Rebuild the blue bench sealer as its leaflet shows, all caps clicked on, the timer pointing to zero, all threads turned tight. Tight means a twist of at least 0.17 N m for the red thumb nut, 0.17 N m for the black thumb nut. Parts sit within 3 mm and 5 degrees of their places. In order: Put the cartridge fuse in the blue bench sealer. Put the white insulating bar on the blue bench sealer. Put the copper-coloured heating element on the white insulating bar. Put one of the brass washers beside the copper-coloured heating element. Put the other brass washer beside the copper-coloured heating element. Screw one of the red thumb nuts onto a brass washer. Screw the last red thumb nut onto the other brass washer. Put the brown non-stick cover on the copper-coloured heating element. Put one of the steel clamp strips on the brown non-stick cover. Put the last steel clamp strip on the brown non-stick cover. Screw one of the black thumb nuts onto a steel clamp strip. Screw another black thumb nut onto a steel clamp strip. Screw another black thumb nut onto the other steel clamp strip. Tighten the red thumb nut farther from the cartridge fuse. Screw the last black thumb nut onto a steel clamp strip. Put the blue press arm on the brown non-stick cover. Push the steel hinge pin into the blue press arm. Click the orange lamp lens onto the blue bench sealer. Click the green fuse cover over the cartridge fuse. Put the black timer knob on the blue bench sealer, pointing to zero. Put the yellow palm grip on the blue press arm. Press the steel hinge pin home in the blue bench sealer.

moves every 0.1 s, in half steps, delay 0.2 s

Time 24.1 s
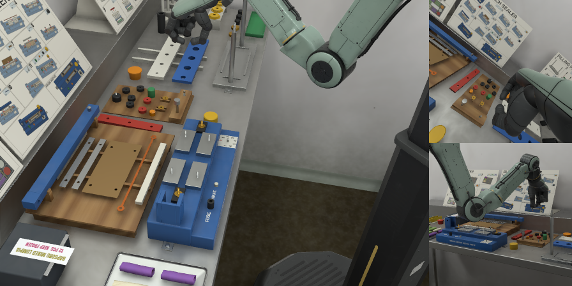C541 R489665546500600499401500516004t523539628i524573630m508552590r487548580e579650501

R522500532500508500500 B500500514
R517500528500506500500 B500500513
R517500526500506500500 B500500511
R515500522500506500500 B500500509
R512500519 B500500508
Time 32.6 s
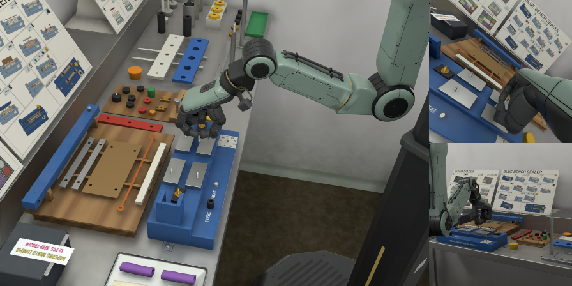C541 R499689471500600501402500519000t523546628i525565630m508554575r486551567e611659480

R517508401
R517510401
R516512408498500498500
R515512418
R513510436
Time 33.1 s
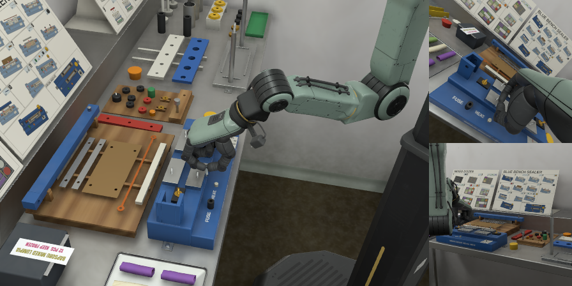C541 R504691444500600501402500519000t523546628i525565630m508554575r486551567e608659481

R507508455
R503506477
R501502494
hold
hold
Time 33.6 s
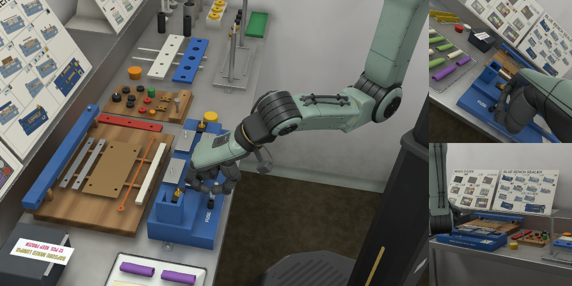C541 R506694431500600501402500519000t523546628i525565630m508554575r486551567e603659479

R500508502
R500516504
R500514504
R500510502
hold
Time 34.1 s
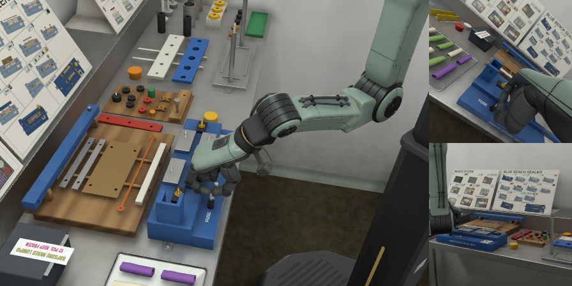C541 R506696431501600500402500519000t523546628i525565630m508554575r486551567e604659479

hold
hold
R500504500
R500510502
R502512502
R502512500
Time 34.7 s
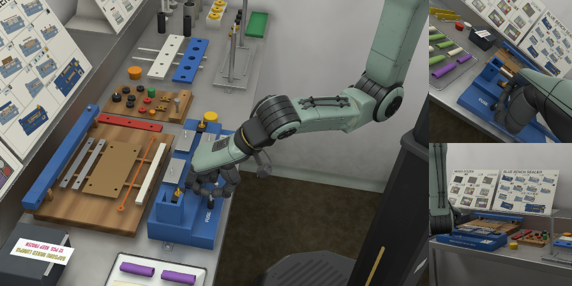C541 R506697431500600500402500519000t523546628i525565630m508554575r486551567e604659480

R500512500
R500510500
R500506500
hold
hold
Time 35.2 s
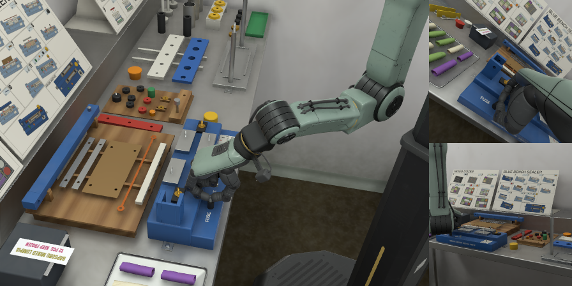C541 R506700431500600500402500519000t523546628i525565630m508554575r486551567e605659480

Rt500506497i501493496
Rt500502499i500497499
Rt500499500i500501500
hold
Rt500499500i500501500
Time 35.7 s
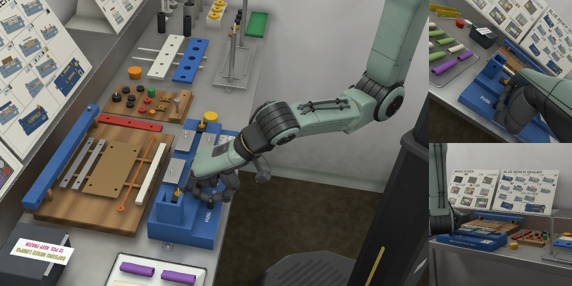C541 R506701431500600500402500519000t522545628i525565630m508554575r486551567e605659480

Ri500501500
Rt500497500i499503500
Rt500492501i499509500m500499504r500499503
Rt500492500m500498508r501497507
Rt500496500m500498509r501497508
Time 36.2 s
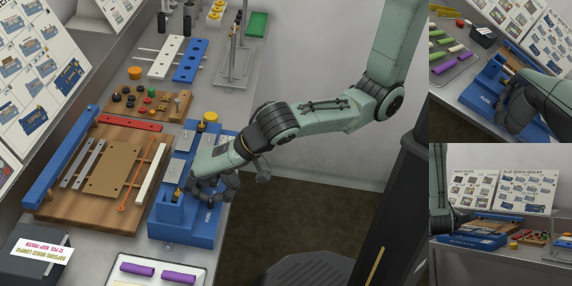C541 R506701431500600500402500519000t522543628i525567631m508554575r486551567e605659480

Rm500499508r501498507
Rm500500506r500500505
R500496500r500500504
R500484500m500501502
R500472502
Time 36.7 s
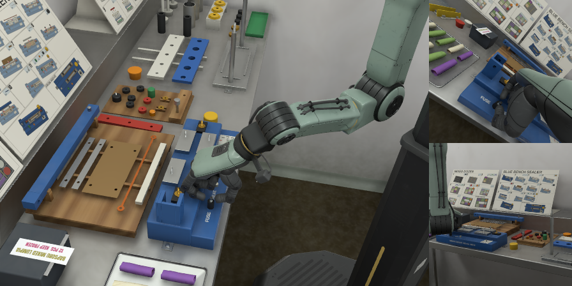C541 R506701431500600500402500519008t522537629i524576631m508552586r487548576e605659480

R503462508m500500501
R504460514
R501476510
R500492504
hold
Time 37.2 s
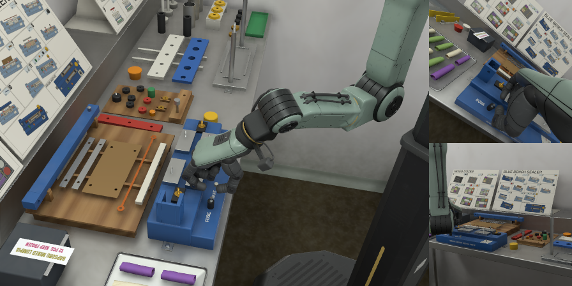C541 R507693433500600500402500519009t522537629i524576631m508552589r487548580e605659480

hold
hold
Rt500497505i498505507
Rt500485515i496520517
Rt499467520i496537518
